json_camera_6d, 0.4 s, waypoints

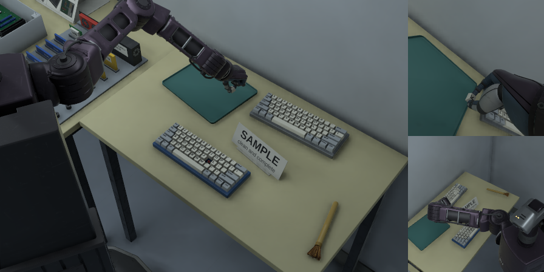R 89 -153 1677, 2 64 77, 74 -53 42, 3, tips 13 28 104, 13 52 105, 5 37 55, -8 34 50, -18 33 45. Base. Camera 1260, -2 -64 -76
{"arm": {"position": [0.089, -0.153, 1.677], "rotation": [-0.675, -0.556, 0.485, 0.738, -0.526, 0.423], "gripper": 0.003, "thumb": [0.013, 0.028, 0.104], "index": [0.013, 0.052, 0.105], "middle": [0.005, 0.037, 0.055], "ring": [-0.008, 0.034, 0.050], "little": [-0.018, 0.033, 0.045]}, "base": [0.000, 0.000, 0.000]}

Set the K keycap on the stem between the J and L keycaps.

{"arm": {"position": [0.060, -0.105, 1.587], "rotation": [-0.201, -0.747, 0.633, 0.979, -0.168, 0.112], "gripper": 0.000, "thumb": [0.013, 0.035, 0.102], "index": [0.014, 0.045, 0.103], "middle": [0.005, 0.037, 0.055], "ring": [-0.008, 0.034, 0.049], "little": [-0.018, 0.034, 0.045]}, "base": [0.000, 0.000, 0.000]}
